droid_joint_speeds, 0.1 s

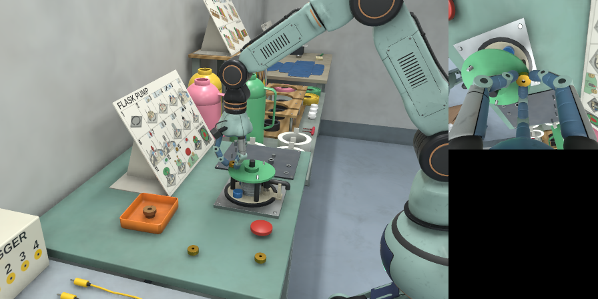R joints 1 16 100 0 53 47, 465 -6 102, 0 -1 -100, 68 -73 1, 20, tips 0 -18 146, 16 10 146, -15 9 146. Torso joints 189. Base. Camera 222 915 568, 26 -87 -41, -96 -29 1

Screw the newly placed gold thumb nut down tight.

[0.01, -0.06, 0.07, 0.00, -0.07, 2.24, 0.96, 0.000, 0.000, 0.000, 0.000, 0.000, 0.000, 0.000, 0.000, 0.000, 0.000, 0.000, 0.000, 0.00]
